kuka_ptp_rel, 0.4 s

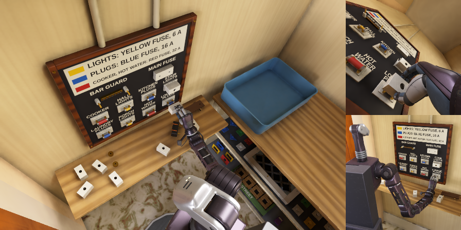R joints -10 22 21 82 15 46 11, 450 -430 958, 97 -26 0, 0 0 100, 29, tips 12 18 104, 20 59 105, 4 59 105, -9 35 47, -18 35 42. Torso joints 699. Base. Camera 95 136 1906, 31 -46 -83, -76 -65 8

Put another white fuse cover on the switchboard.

PTP_REL {A1 0.79, A2 0.35, A3 -0.43, A4 -0.79, A5 -0.04, A6 -0.20, A7 0.25}
GRIP(14.2)
